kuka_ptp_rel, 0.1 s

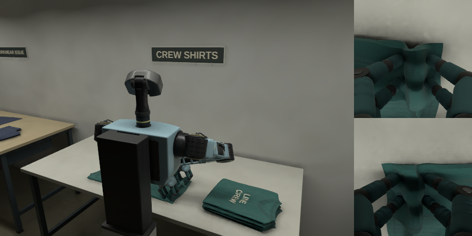R joints 65 20 -108 118 56 -79 18, 257 -14 17, 0 0 -100, 5 100 0, 28, tips 18 -24 131, 19 21 130, -19 20 130, -19 -20 130. L joints 75 6 -107 76 -101 69 -19, 439 -27 16, 1 0 -100, -6 -100 0, 30, tips 19 25 131, 19 -21 130, -19 -20 130, -19 24 130. Torso joints 742. Base. Camera -857 -566 865, 87 39 -30, 40 -92 -2

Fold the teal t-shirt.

R: PTP_REL {A1 0.15, A2 0.05, A3 0.16, A4 0.13, A5 0.21, A6 -0.13, A7 -0.04}
R: GRIP(47.2)
R: SET_thumb({thumb_x 0.0, thumb_y -1.9, thumb_z -0.7})
R: SET_index({index_x 0.0, index_y 2.0, index_z -0.6})
R: SET_middle({middle_x 0.0, middle_y 2.0, middle_z -0.7})
R: SET_ring({ring_x 0.0, ring_y -2.0, ring_z -0.7})
L: GRIP(47.0)
L: SET_thumb({thumb_x 0.0, thumb_y 0.9, thumb_z -0.7})
L: SET_index({index_x 0.0, index_y -1.3, index_z -0.8})
L: SET_middle({middle_x 0.0, middle_y -2.0, middle_z 0.2})
L: SET_ring({ring_x 0.0, ring_y 2.8, ring_z 0.6})
